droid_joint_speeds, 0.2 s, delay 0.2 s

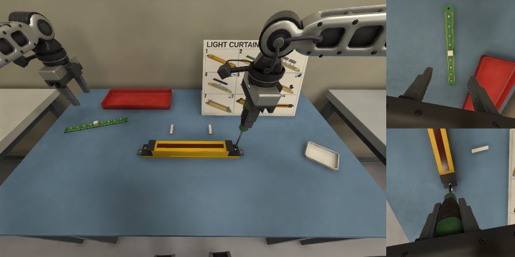R joints 110 44 -108 112 -78 81 157, 407 -167 176, 0 0 -100, 100 -4 0, 29. L joints 87 42 -81 52 84 -94 -83, 571 379 152, 0 0 -100, 100 -5 0, 63. Torso joints 460. Base. Head -2 49. Camera 118 -3 471, 66 -3 -75, -4 -100 0

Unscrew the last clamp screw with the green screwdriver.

[-0.13, 0.01, 0.15, 0.00, -0.07, 0.10, -1.88, 0.83, 0.00, 0.00, 0.00, 0.00, 0.00, 0.00, 0.00, 0.42, 0.000, 0.000, 0.000, 0.00, 0.00, 0.00]
